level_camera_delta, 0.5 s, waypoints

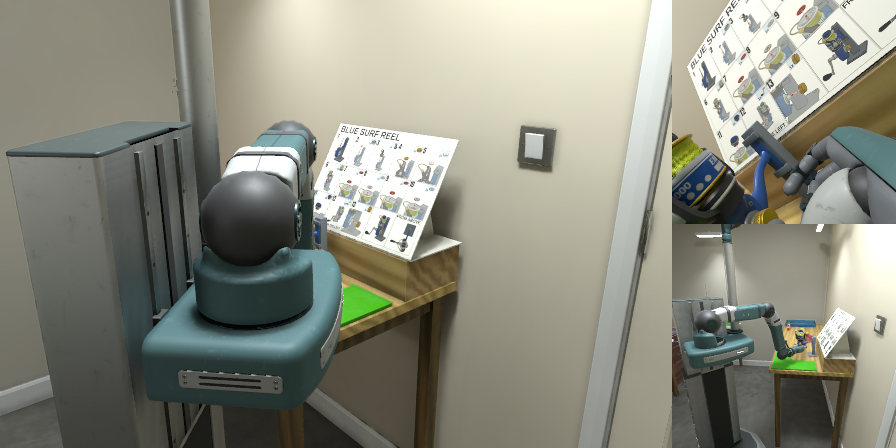R -102 489 1286, -57 6 82, 82 2 57, 14, tips 17 27 106, 18 68 108, 6 44 70. Base. Camera 1391, 0 30 95, 100 0 0

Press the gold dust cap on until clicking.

R533491466500506500511t500492501i498507500m500499505 B500500498
